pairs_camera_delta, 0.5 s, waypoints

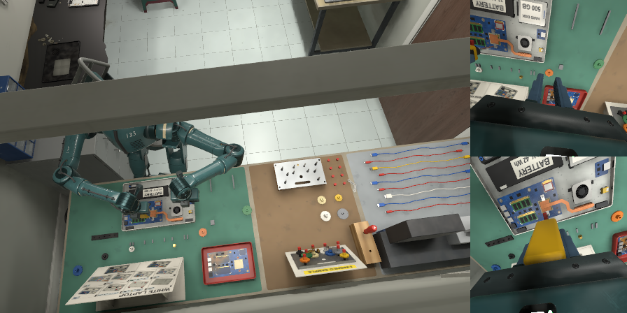R -428 265 1369, 3 41 91, 100 -5 -2, 42. L -202 200 1302, 4 40 92, 100 -5 -1, 22. Base. Camera 1529, -3 -40 -92

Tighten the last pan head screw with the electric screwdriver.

R: position x=+0 y=+3 z=+4 grip=-9 | L: position x=+0 y=+0 z=+0
